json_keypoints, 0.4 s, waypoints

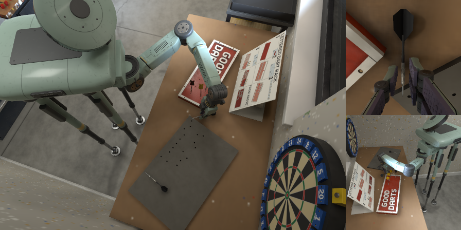R 593 -180 35, -17 -2 -99, 16 -99 -1, 18. Base. Camera 406 -584 1096, 2 37 -93, 99 -11 -3
{"arm": {"points": [613.3, -177.7, 153.7, 590.2, -161.6, 35.6, 596.3, -199.1, 35.4]}, "base": [0.0, 0.0, 0.000]}

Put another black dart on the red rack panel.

{"arm": {"points": [613.2, -177.3, 145.0, 590.2, -161.2, 26.8, 596.3, -198.7, 26.6]}}
